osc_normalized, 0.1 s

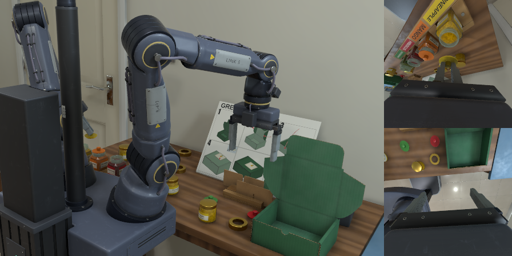R 229 -398 293, 0 0 -100, 0 -100 0, 110. L 330 353 152, 38 -38 -84, 71 71 0, 14. Base. Camera -708 -857 686, 78 54 -31, 58 -81 4

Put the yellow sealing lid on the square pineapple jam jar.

[0.000, 0.000, 0.000, 0.000, 0.000, 0.000, -1.00, -0.041, 0.030, -0.026, 0.000, 0.000, 0.000, 0.85, 0.000, 0.000, 0.000]
